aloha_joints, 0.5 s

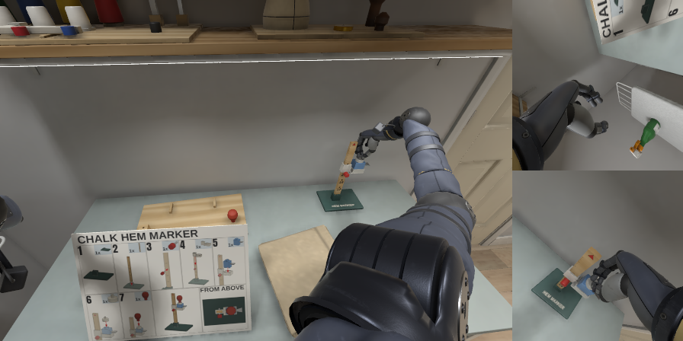R joints -28 63 70 57 -111 73 151, 249 -827 991, 5 3 -100, 86 -51 2, 0, tips 15 41 122, 23 54 124, 6 53 124, -10 40 60, -21 41 54. L joints 76 20 -69 99 22 -97 -26, 637 116 1129, 58 72 -37, -58 69 43, 38, tips 15 -20 125, 24 -73 125, 6 -73 125, -10 -40 66, -22 -39 59. Torso joints 733. Base. Head -49 39. Camera 103 -57 1457, 52 -59 -62, -75 -66 0
[1.329, 0.353, -1.198, 1.734, 0.393, -1.694, -0.446, 0.40, 0.015, -0.020, 0.125, 0.024, -0.073, 0.125, 0.006, -0.073, 0.125, -0.010, -0.040, 0.066, -0.022, -0.039, 0.059, -0.489, 1.092, 1.214, 0.994, -1.940, 1.276, 2.628, 0.00, 0.015, 0.041, 0.122, 0.023, 0.054, 0.124, 0.006, 0.053, 0.124, -0.010, 0.040, 0.060, -0.021, 0.041, 0.054, 0.733, 0.000, 0.000, 0.000, -0.848, 0.679]

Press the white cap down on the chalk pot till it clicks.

[1.335, 0.342, -1.199, 1.721, 0.394, -1.695, -0.450, 0.40, 0.015, -0.020, 0.124, 0.024, -0.074, 0.126, 0.006, -0.073, 0.125, -0.010, -0.041, 0.065, -0.021, -0.039, 0.059, -0.488, 1.094, 1.197, 0.972, -1.938, 1.281, 2.625, 0.00, 0.016, 0.049, 0.120, 0.023, 0.052, 0.123, 0.006, 0.050, 0.123, -0.010, 0.042, 0.057, -0.021, 0.042, 0.051, 0.732, 0.000, 0.000, 0.001, -0.846, 0.680]
